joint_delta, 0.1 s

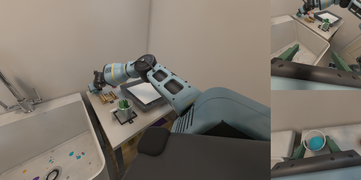R joints -41 143 46 63 -104 31 59, 786 -424 31, 72 -18 -67, -24 -97 0, 63. L joints 76 30 -17 126 -90 86 -11, 448 86 165, 14 -86 -50, -99 -17 1, 110. Torso joints 333. Base. Head -58 32. Camera 186 -76 405, 46 -72 -52, -84 -54 0

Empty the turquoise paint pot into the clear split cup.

R500500500500501500499483 E501500
